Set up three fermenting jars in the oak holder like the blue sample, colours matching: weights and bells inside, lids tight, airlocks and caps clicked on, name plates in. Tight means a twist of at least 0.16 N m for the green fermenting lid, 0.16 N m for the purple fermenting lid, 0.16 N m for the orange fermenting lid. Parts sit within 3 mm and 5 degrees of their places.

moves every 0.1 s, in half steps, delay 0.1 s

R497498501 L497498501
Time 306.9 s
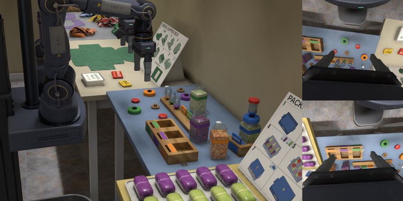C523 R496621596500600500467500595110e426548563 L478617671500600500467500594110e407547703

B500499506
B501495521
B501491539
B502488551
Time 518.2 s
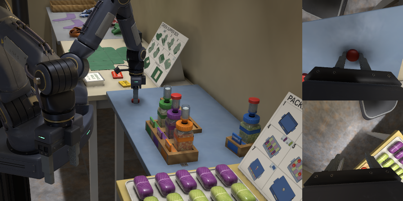C523 R454630447500600500547500588076e401551502 L488685687500600500493500600038e468557656

hold
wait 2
L500476496
L504452488
L512432468499500497500
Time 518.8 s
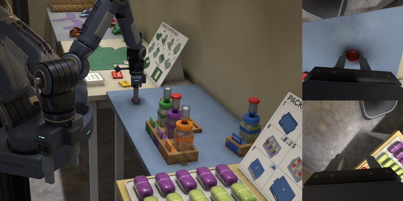C523 R454630447500600500547500588076e401551502 L488682687500600500494500600037e467556655

L520424447500500496500e414458474
L526424432e399464500
L529428427499500497500e399478531
L533432423500500496500e411492546
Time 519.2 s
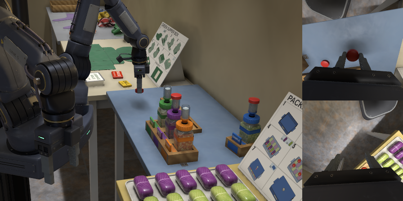C523 R454630447500600500547500588076e401551502 L493666675503600500494500600037e449548651

L534436421500500496500
L536438417500500496500
L535440415
L533442414499500497500
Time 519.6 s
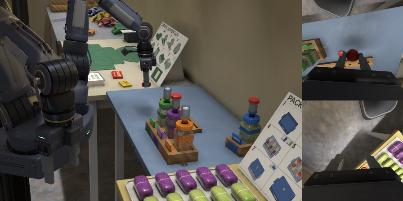C523 R454630447500600500547500588076e401551502 L501652657506600501494500600037e434548662

L535446415498500495500
L537448411498500495500
L536452413500500496500
L538452409500500496500
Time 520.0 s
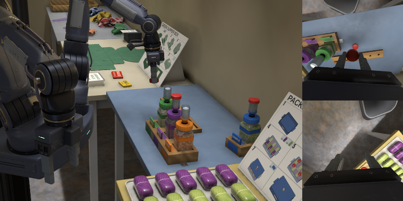C523 R454630447500600500547500588076e401551502 L509641638509600501494500600037e436546657

L538456409
L537464411499500497500
L534474416498500495500
L525492439
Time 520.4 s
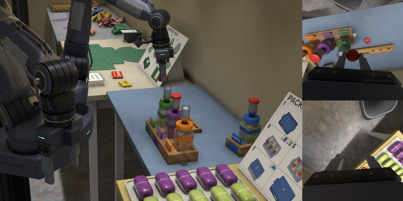C523 R454630446500600500547500588076e401551502 L517632618511599501493499600037e441544642

L514508464499500497500
L507510486
hold
hold
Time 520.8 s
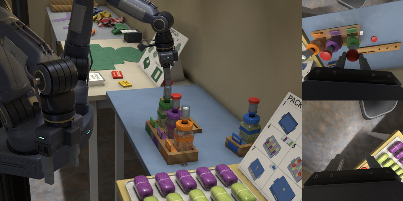C523 R454630446500600500547500588076e401551502 L520633610513599501493500600037e444545633

hold
hold
hold
L498498504
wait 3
L496510503
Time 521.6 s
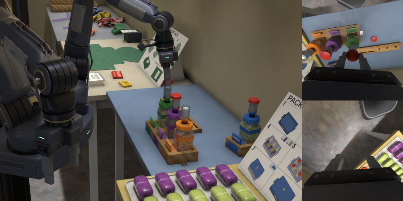C523 R454630446500600500547500588076e401551502 L520633611513599501493500600037e444545634

L494520503
L498514504
L504504502
L504502502499500506500
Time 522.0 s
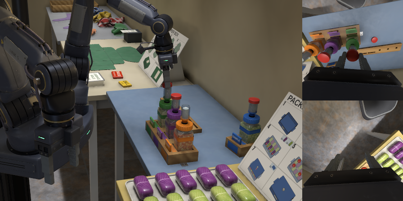C523 R454630446500600500547500588076e401551502 L520636611513599501493500600038e445545633

L499504502500500513500
L496504503498500517500
L496502503498500517500
hold
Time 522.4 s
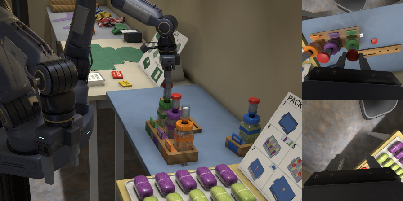C523 R454630446500600500547500588076e401551502 L520636611505600500493500600037e449546630

hold
hold
L499506502
L499514502e506502485
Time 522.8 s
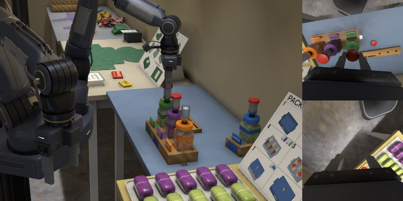C523 R454630447500600500547500588076e401551502 L520636611500600500494500600037e450547629

L499518502
L499520502
L498522504
hold
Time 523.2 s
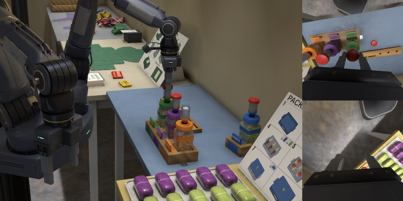C523 R453630446500600500547500588076e401551502 L520638611501600500494500600038e451547628

hold
L498508504
L498498504
L498496504
hold
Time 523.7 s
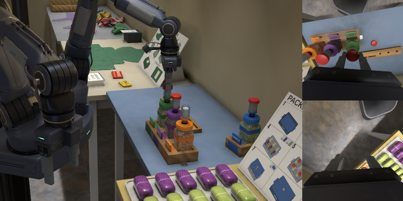C523 R454630446500600500547500588076e401551502 L520638611500600500494500600037e451547628

hold
hold
L499496502500500500516
hold
hold
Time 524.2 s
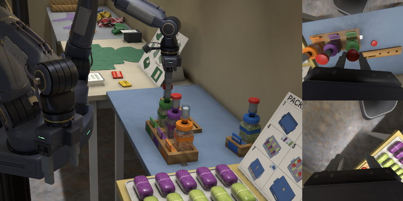C523 R454630446500600500547500588076e401551502 L520638611501600500494500600037e450547628

hold
hold
hold
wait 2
L497480510
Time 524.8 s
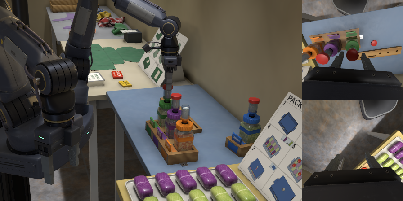C523 R454630446500600500547500588076e401551502 L520637611501600500494500600053e450547628

L496460521
L494460551
L494474580
L495502597
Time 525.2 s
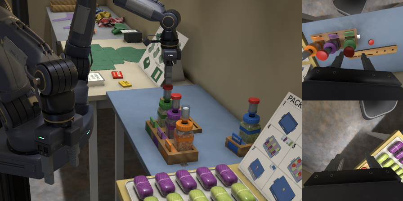C523 R454630446500600500547500588076e401551502 L520631616501600500494500600053e448546633

L495530597
L495556583
L495574567
L496588552
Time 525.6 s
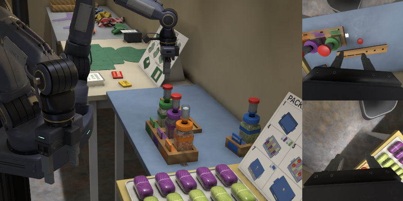C523 R454630447500600500547500588076e401551502 L520636635500600500494500600053e448546641

L498594539
L497598528
L496598521500500500500e563526474
L498594512
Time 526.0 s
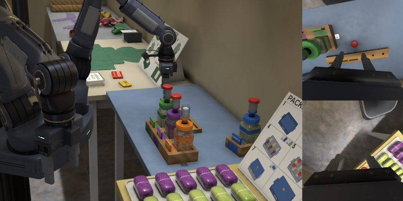C523 R454630447500600500547500588076e401551502 L519657644500600500494500600053e458549638

L498586508
L497566505
L498544504
L500520500
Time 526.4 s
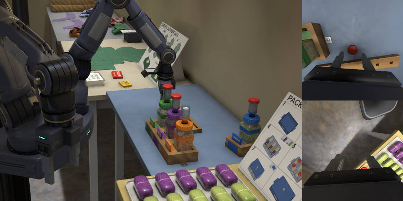C523 R454630447500600500547500588076e401551502 L519675646500600500494500600053e471556635

hold
hold
L497500501
hold
